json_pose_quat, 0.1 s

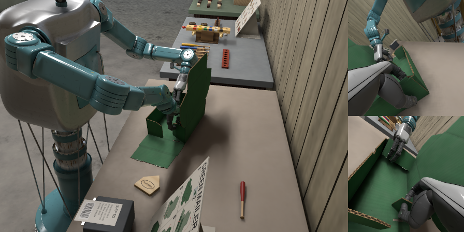R 483 35 41, 2 -1 -100, 59 81 0, 0, tips 18 36 108, 19 49 108, 6 45 61. L 441 252 37, -1 -13 -99, 5 99 -13, 54, tips 15 -19 125, 21 -80 125, 4 -94 125. Base. Camera 685 -1021 777, -17 83 -53, 98 22 3
{"right": {"position": [0.483, 0.035, 0.041], "rotation": [0.011, 0.310, 0.951, -0.004], "gripper": 0.000, "thumb": [0.018, 0.036, 0.108], "index": [0.019, 0.049, 0.108], "middle": [0.006, 0.045, 0.061]}, "left": {"position": [0.441, 0.252, 0.037], "rotation": [0.006, -0.025, -0.997, 0.066], "gripper": 0.054, "thumb": [0.015, -0.019, 0.125], "index": [0.021, -0.080, 0.125], "middle": [0.004, -0.094, 0.125]}, "base": [0.000, 0.000, 0.000]}

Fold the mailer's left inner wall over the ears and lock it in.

{"right": {"position": [0.483, 0.034, 0.039], "rotation": [0.010, 0.310, 0.951, -0.004], "thumb": [0.018, 0.052, 0.099], "index": [0.023, 0.033, 0.094], "middle": [0.006, 0.045, 0.062]}, "left": {"position": [0.444, 0.250, 0.040], "rotation": [0.003, -0.025, -0.999, 0.041], "gripper": 0.046, "thumb": [0.015, -0.028, 0.123], "index": [0.021, -0.073, 0.124], "middle": [0.004, -0.090, 0.125]}}
